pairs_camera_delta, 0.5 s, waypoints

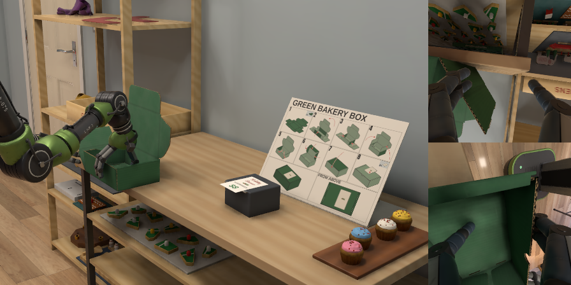R -317 99 1711, -28 94 19, -79 -12 -60, 83, tips 0 -52 145, 12 48 147, -12 48 147. L -499 43 1905, 78 29 55, -52 -18 83, 99, tips 0 59 146, 12 -58 147, -12 -56 147. Base. Camera 614, 1 -96 -28

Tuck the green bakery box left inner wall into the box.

R: position x=-1 y=+16 z=+2 rotation rx=-2.0 ry=-1.0 rz=+2.8 grip=+19 thumb thumb_x=+0 thumb_y=-18 thumb_z=-2 index index_x=+0 index_y=+0 index_z=+0 middle middle_x=+0 middle_y=+0 middle_z=+0 | L: position x=+56 y=-34 z=-20 rotation rx=-11.2 ry=+27.2 rz=+6.9 grip=+2 thumb thumb_x=+0 thumb_y=+0 thumb_z=+0 index index_x=+0 index_y=+0 index_z=+1 middle middle_x=+0 middle_y=-4 middle_z=+0 | base forward=+0 left=+0 turn_left=+0.0
